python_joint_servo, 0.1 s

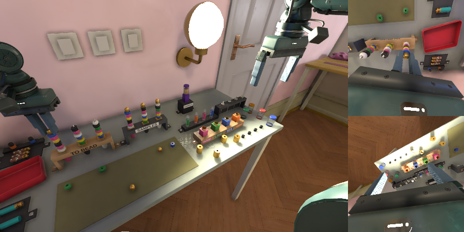R joints -23 126 27 82 -57 94 -171, 439 -444 1032, 0 0 -100, 0 100 0, 110. L joints 106 40 -99 80 102 -93 36, 535 235 919, 0 -1 -100, 7 100 -1, 16. Torso joints 265. Base. Camera 113 -26 1208, 77 -24 -59, -30 -96 0
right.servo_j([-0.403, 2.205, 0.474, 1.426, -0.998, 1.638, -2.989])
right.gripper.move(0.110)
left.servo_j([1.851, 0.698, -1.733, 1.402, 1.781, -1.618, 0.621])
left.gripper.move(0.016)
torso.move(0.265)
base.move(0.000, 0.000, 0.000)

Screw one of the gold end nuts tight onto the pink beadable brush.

right.servo_j([-0.405, 2.204, 0.474, 1.428, -0.999, 1.636, -2.988])
left.servo_j([1.821, 0.698, -1.694, 1.405, 1.754, -1.635, 0.115])
left.gripper.move(0.000)
